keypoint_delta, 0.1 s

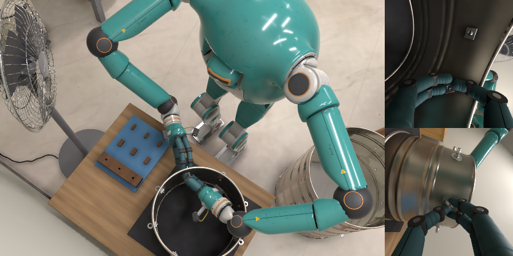R 23 1115 295, 27 -11 -96, 28 -94 19, 0, tips 0 -5 145, 12 6 147, -12 1 144. L 27 1122 266, -63 40 67, -44 -89 12, 4, tips 0 13 130, 12 -3 129, -12 -13 131. Base. Camera 1253, 4 93 36, 100 -4 0

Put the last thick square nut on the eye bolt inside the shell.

R500500500500500500500500500t500512494i500487494m500496498 L500500501502504500498496501t500496498i500499500m500508495 B500500500
